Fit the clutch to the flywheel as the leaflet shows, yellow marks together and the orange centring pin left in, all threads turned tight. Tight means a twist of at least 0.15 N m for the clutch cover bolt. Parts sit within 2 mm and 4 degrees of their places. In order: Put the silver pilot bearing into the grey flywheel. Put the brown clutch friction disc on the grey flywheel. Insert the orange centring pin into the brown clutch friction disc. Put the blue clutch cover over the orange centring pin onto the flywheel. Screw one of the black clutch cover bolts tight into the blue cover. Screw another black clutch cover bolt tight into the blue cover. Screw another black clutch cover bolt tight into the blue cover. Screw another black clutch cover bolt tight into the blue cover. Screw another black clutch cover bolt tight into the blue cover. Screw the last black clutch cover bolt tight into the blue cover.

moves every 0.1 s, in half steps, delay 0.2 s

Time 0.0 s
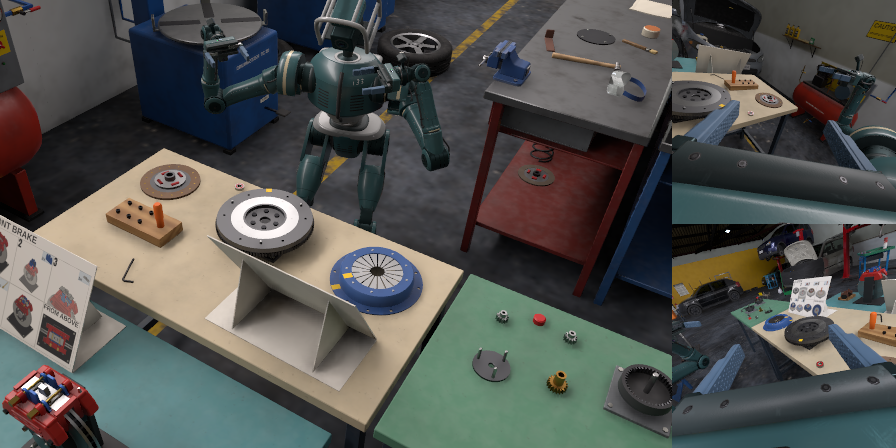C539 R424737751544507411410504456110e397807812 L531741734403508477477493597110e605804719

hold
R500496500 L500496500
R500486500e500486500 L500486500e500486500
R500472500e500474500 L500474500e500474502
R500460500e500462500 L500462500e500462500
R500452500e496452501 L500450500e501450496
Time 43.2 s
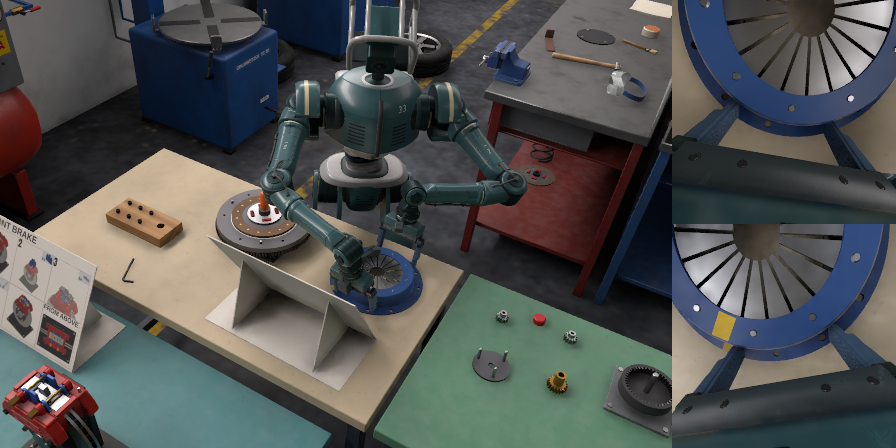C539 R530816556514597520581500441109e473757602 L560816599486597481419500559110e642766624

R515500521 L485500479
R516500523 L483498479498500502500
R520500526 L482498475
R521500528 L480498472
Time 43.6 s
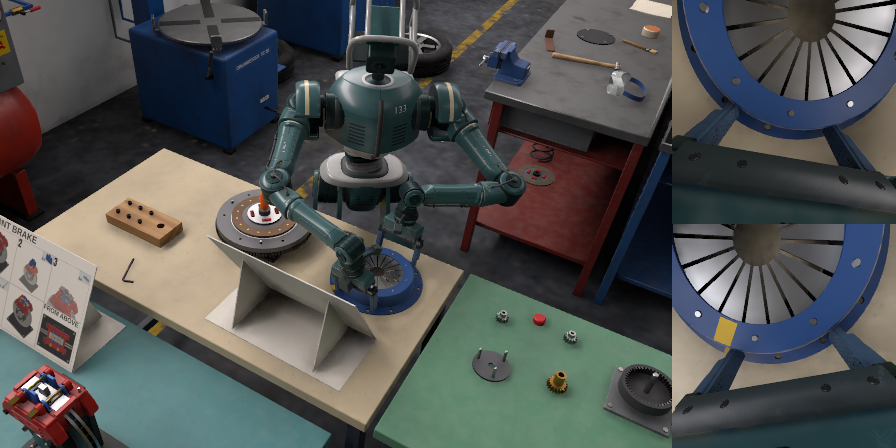C539 R530816557513598517580500440110e472757603 L560816598488598483419500559110e640766623

R519498530507504495500 L485496469493506507500
R514490537507516493500 L492490464493518507500
R511488542509528493500 L497484459490530508500
R511486544510534492500 L500482455488536510500
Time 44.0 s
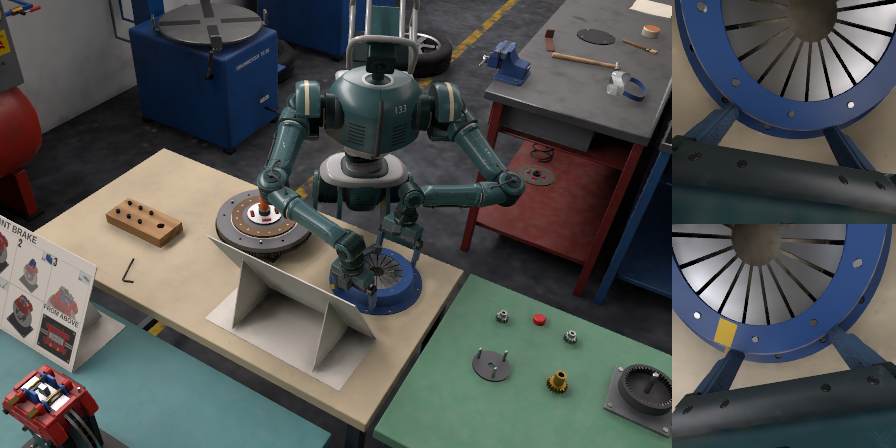C539 R529816557512598515578500438110e470757603 L560816597488598485421500561110e639766622

R516484545510534492500 L498482455488538510500
R520484546508534489500 L491480456490538510500
R522484547506536487500 L488480455490538512500
R526484547506536487500 L483478456487538514500
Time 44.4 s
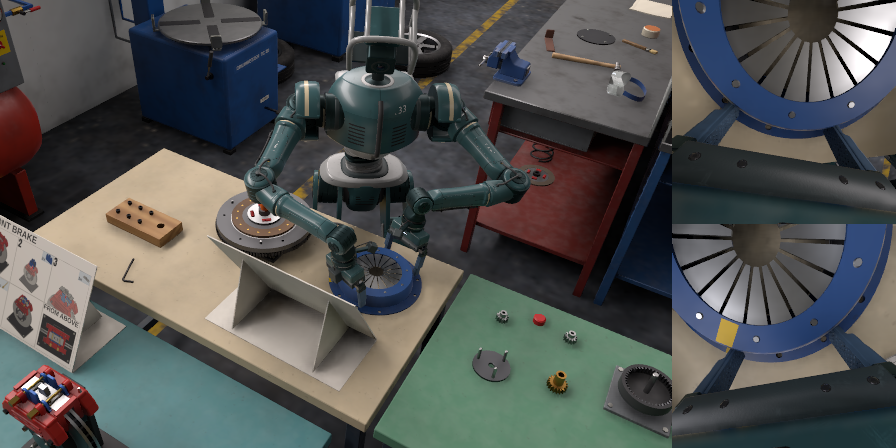C539 R525816562514598511561500421110e461758606 L564816593486599490438499579110e642763623

R530486548508536487500 L479478460489538514500
R533486546508536487500 L476478461489538514500
R535486545507536485500 L472480463491540517500
R535486543507538485500 L468480464491540517500
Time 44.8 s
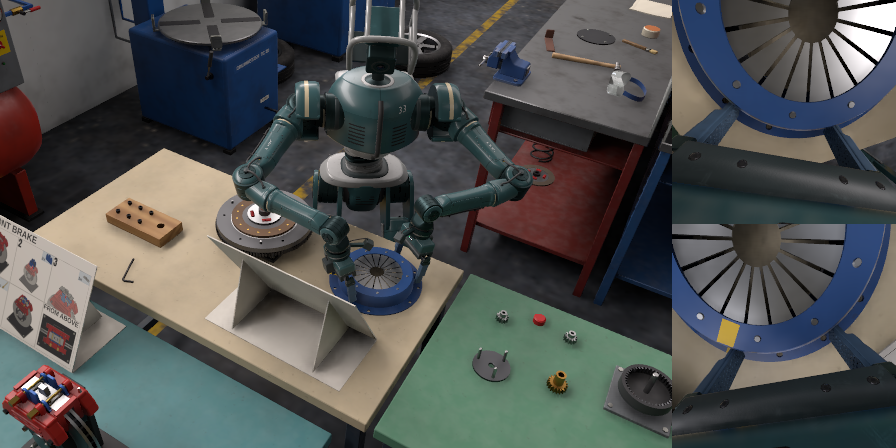C539 R522816567516598506538499408110e453758609 L568816587484599495460499592110e644761623

R538484541505538485500 L463478467491540517500
R540484539503538484500 L460480471491540517500
R542486538501538482500 L458480472493540517500
R545484534501538482500 L453480476495542517500
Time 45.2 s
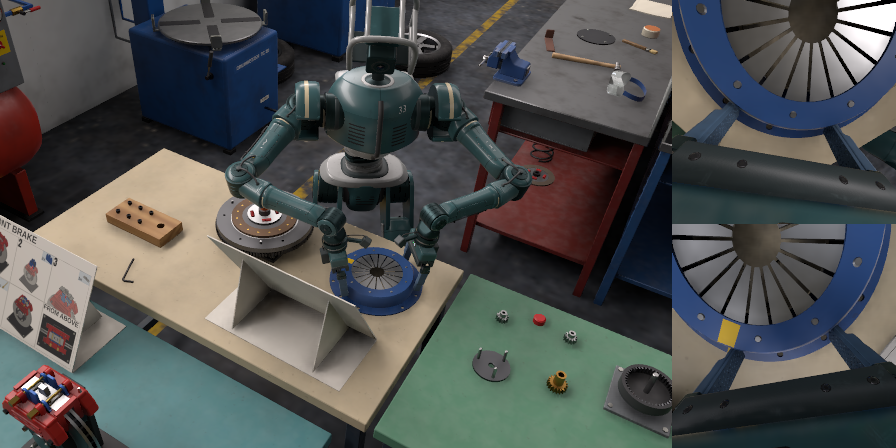C539 R520816574517599502513499401110e447759613 L570816580483599500485498599110e642759622

R545484532501538484500 L451480479495542517500
R545484530501538484500 L448480483497542520500
R548484529499538482500 L446482484499544520500
R548484525497538481500 L443482488499544518500
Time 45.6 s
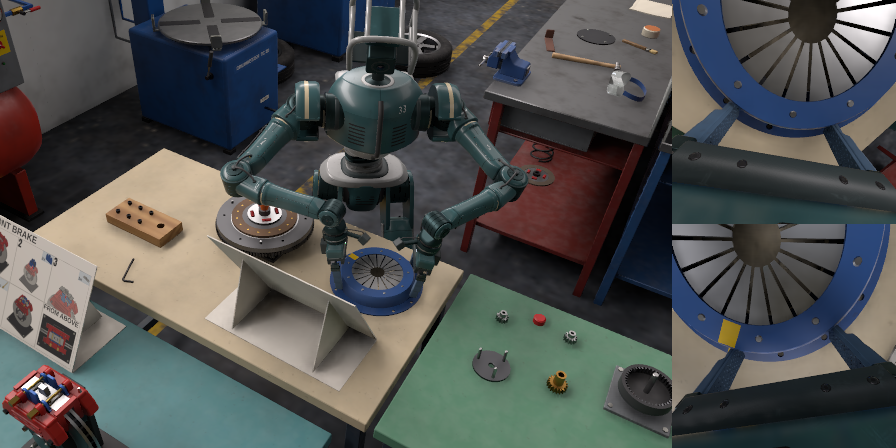C539 R521816580516599497487499401110e444760615 L571816573484599503510498599110e639758619

R548484518497536483500 L443482492499542518500
R546484514495534483500 L442484496501540518500
R546484506495526483500 L444484505501532518500
hold
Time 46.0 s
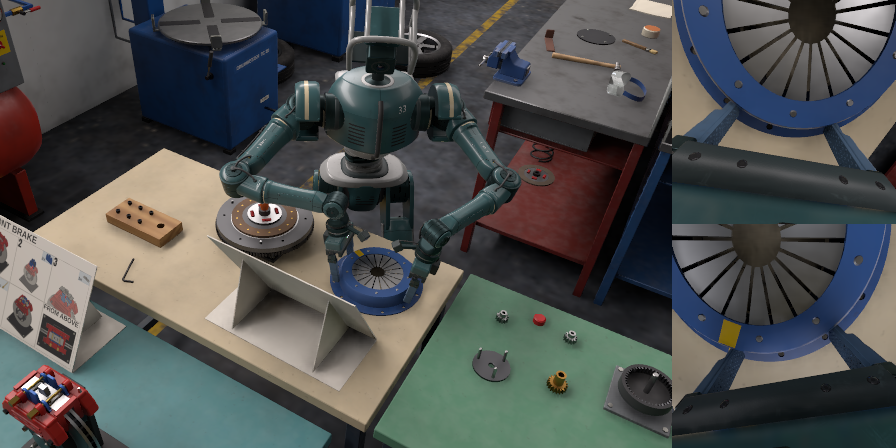C539 R522816586515599493463499407110e443761616 L569815567485598508534498594110e633757616

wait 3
R537482486 L452482522
R537480488 L452480522
R537474488 L452476522
R537468486 L452468522
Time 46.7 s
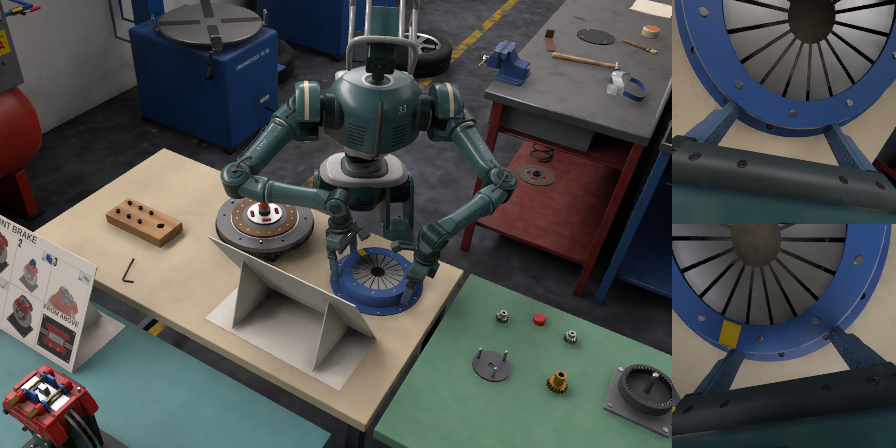C539 R523816588514599492456499410110e443762616 L569815565485599509541498591110e630757614

R537460486 L452462522
R537452484491502480500 L452458522503510517500
R539446486 L451456524
R537444486489502482500 L451454524
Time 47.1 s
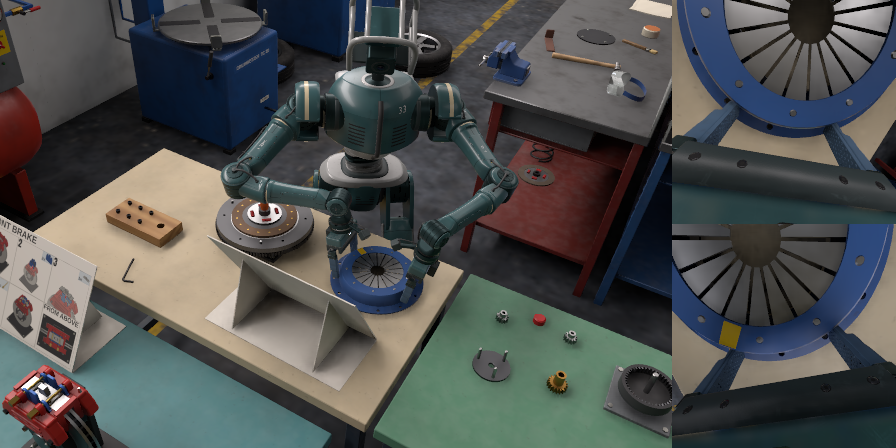C539 R523815589513599493455500411110e444762616 L568813566485599509542498591110e630756614

R539442488489502482500 L453452526
R539440488 L452450528503510519500
R540438491489502482500 L454448529
R540436493489502482500 L454448531
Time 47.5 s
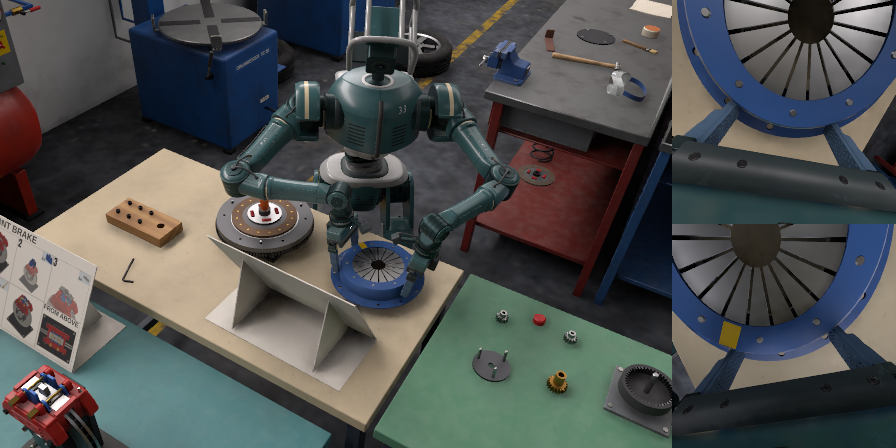C539 R524809590514599493454500411110e443760615 L568808566486599509543498590110e630753614

R539436495 L454448533503510517500
R539438495489502480500 L454448531
R539440495489504480500 L456448531
R539442497 L456450533505510519500
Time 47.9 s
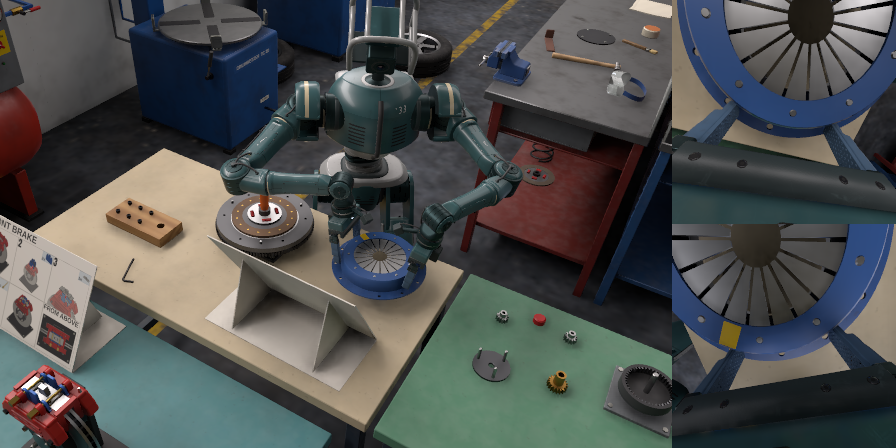C539 R524802591513599493453500412110e444757614 L569801567486599509544498590110e632750614

R539444497489502482500 L457452535
R537448498489502482500 L457456535503510517500
R539452499489502482500 L459460536
R537458498489502482500 L459466538
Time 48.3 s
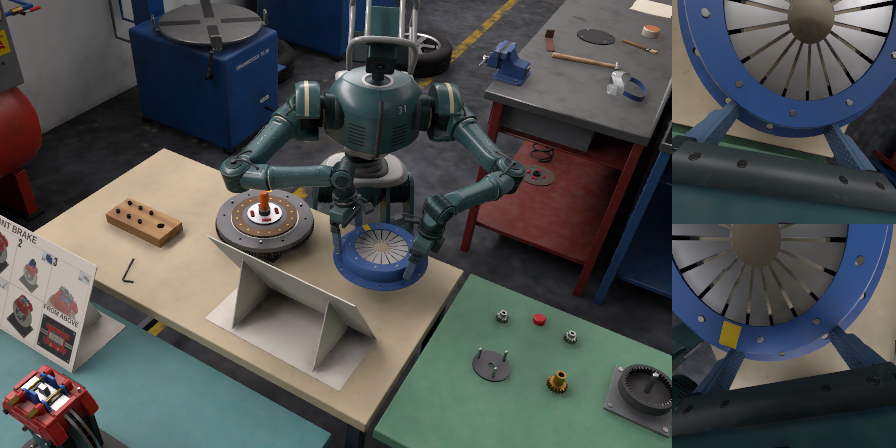C539 R525795594513599492451500413110e444754613 L569794569486599509546498589110e633748614

R537464498489502482500 L459472538505508517500
R537470498 L459476536
R536472494 L460480532505508517500
R534474490
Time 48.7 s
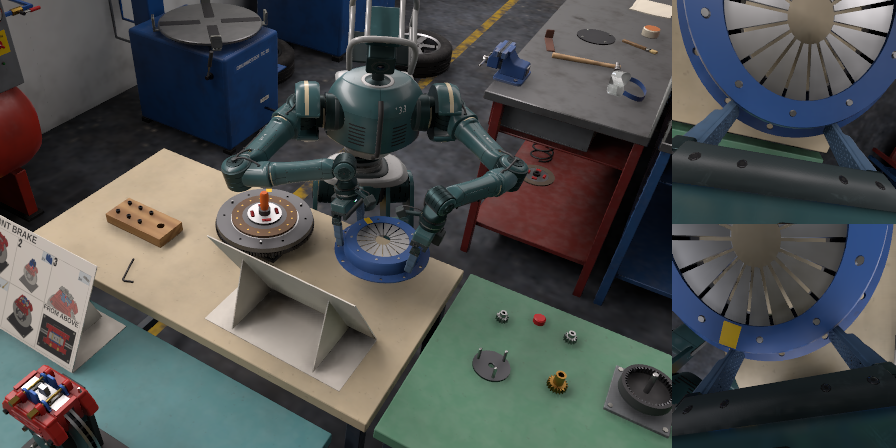C539 R526792597513599492450500413110e445753612 L570791572486599509547498588110e635746615

L459484525
hold
hold
hold
R531472483 L457478523
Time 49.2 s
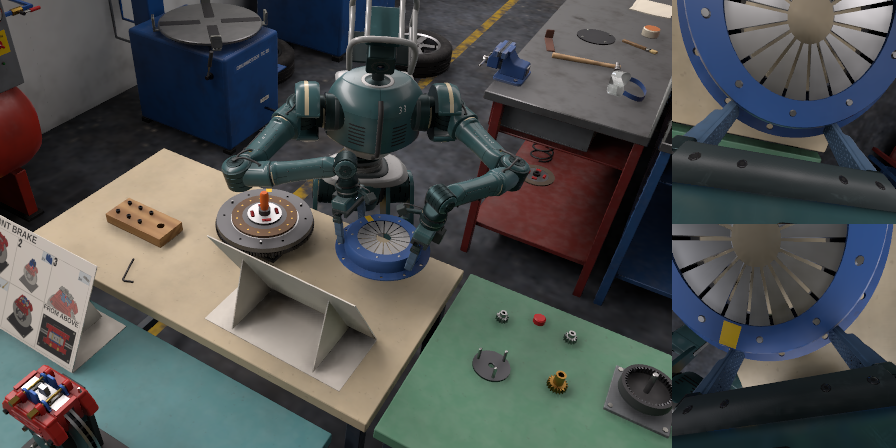C539 R527791599513599492449500414110e446753612 L570790573486599509548498588110e636746615

R531460483e502482498 L457466523e494490497
R531442483e502466498 L457450523e494474497
R531426485e502454498 L457434525e494460497
R531424485e502454498 L457432525e494460497
R531426483e502454498 L457434523e494460497
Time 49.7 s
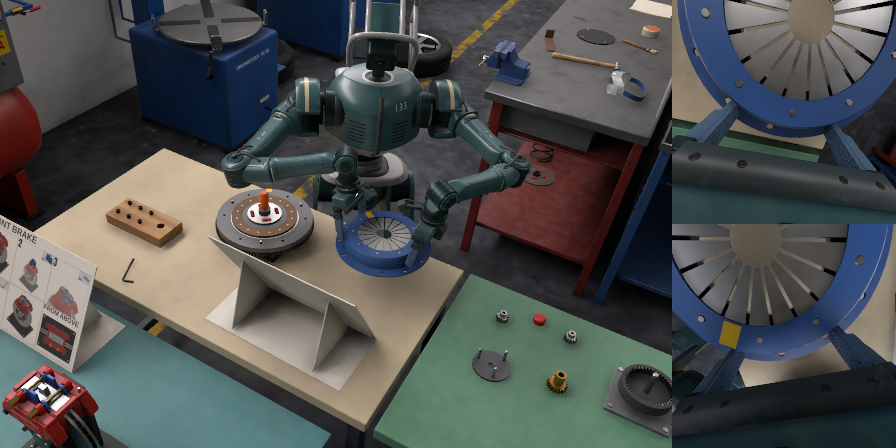C539 R527787599513599492450500414110e446749612 L570785573486599509548498588110e636743615

R531432483e502456498 L457440523e494462497
R531436483e502458498 L457444523e494464497
R531440485e502462498 L457448525e494468497
R531440483e502464498 L457448523e494470497
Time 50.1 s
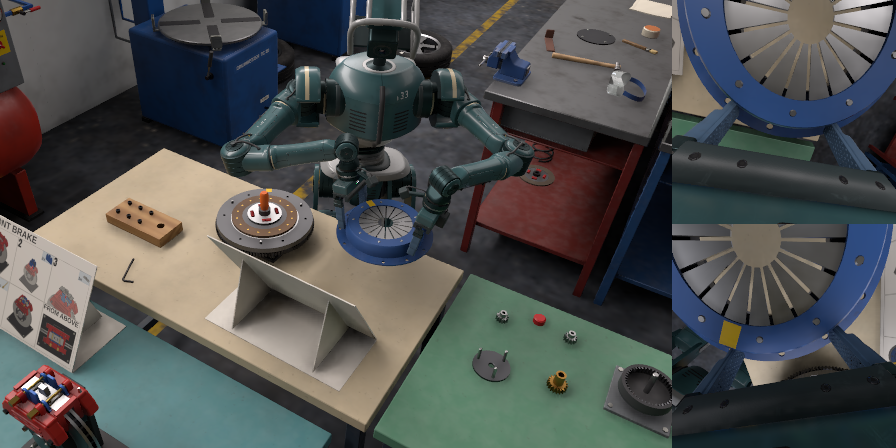C539 R527777599513599492450500414110e446740612 L570775573486599509548498588110e636733615

R531444483e502468500 L457450523e494474499
R531454483e502472502 L457460523e494478499
hold
hold
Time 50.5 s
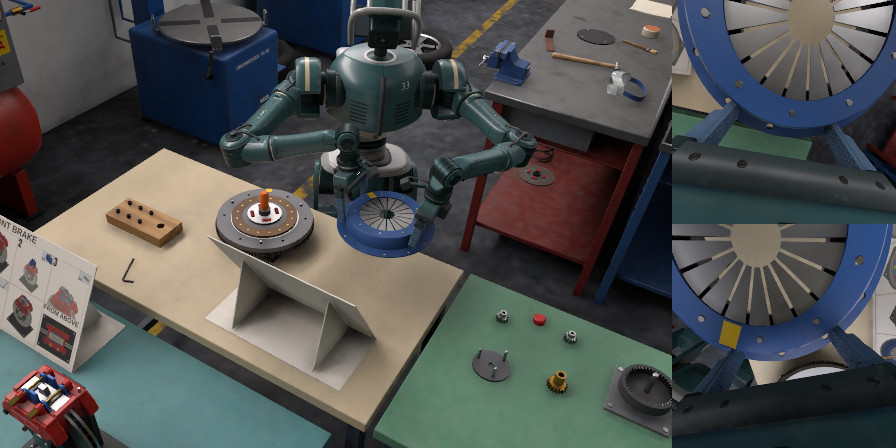C539 R527770599513599492450500414110e446733612 L570768573486599509548498588110e636726615

hold
hold
hold
hold
hold
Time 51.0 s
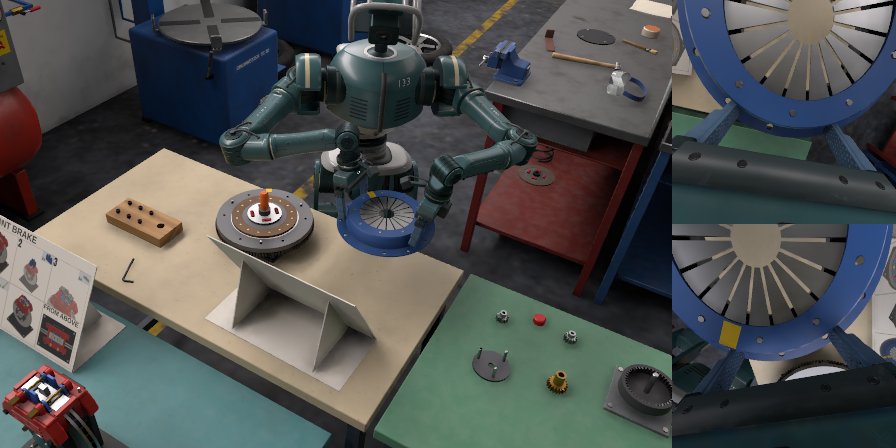C539 R527770599513599492450500414110e446731612 L570768573486599510548498588110e636724615

B499499499
B497495493
L457482525 B494490484
B491484475
B487478467
B484473459
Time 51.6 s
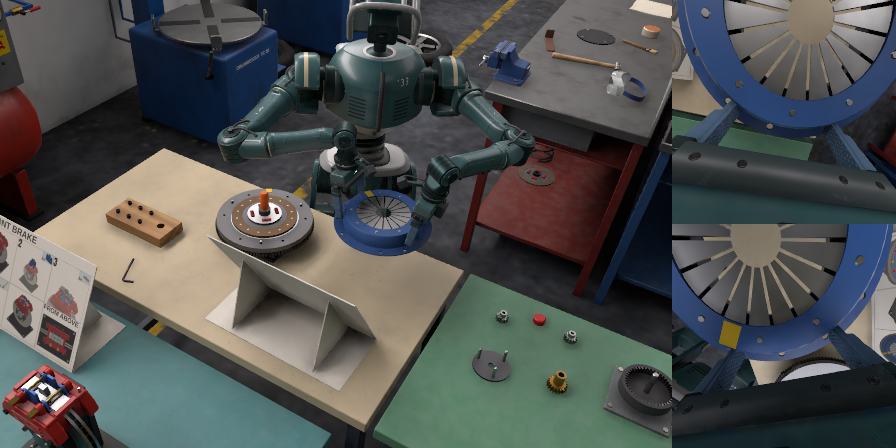C539 R523770600513599492448500415110e442731615 L566768573486599510549498587110e632724614

B482470454
B480467448
B478465446
B477465445
